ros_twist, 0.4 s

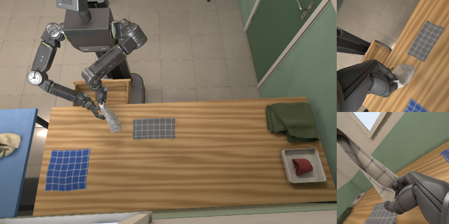R 518 67 938, 1 99 -10, 100 -1 0, 21, tips 13 24 104, 18 57 105, 3 58 105, -11 58 102, -23 59 92. L 551 89 1142, 65 -21 -73, 70 -23 68, 0, tips 13 -40 101, 18 -46 105, 3 -46 104, -11 -43 103, -23 -44 92. Base. Camera 1063 432 2217, -38 2 -92, 5 100 0

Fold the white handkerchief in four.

right_twist: {linear: {x: 0.006, y: 0.004, z: 0.000}, angular: {x: 0.00, y: 0.00, z: 0.00}}
right_gripper: {position: 0.017}
right_thumb: {thumb_x: 0.000, thumb_y: 0.012, thumb_z: -0.002}
right_index: {index_x: 0.000, index_y: -0.006, index_z: 0.000}
right_middle: {middle_x: 0.000, middle_y: -0.001, middle_z: 0.000}
right_ring: {ring_x: 0.000, ring_y: -0.012, ring_z: 0.000}
right_little: {little_x: 0.000, little_y: -0.013, little_z: 0.000}
left_twist: {linear: {x: 0.000, y: 0.000, z: 0.000}, angular: {x: 0.00, y: 0.00, z: 0.00}}
left_gripper: {position: 0.000}
left_thumb: {thumb_x: 0.000, thumb_y: 0.000, thumb_z: 0.000}
left_index: {index_x: 0.000, index_y: 0.000, index_z: 0.000}
left_middle: {middle_x: 0.000, middle_y: 0.000, middle_z: 0.000}
left_ring: {ring_x: 0.000, ring_y: 0.000, ring_z: 0.000}
left_little: {little_x: 0.000, little_y: 0.000, little_z: 0.000}
cmd_vel: {linear: {x: 0.000, y: 0.000}, angular: {z: 0.000}}
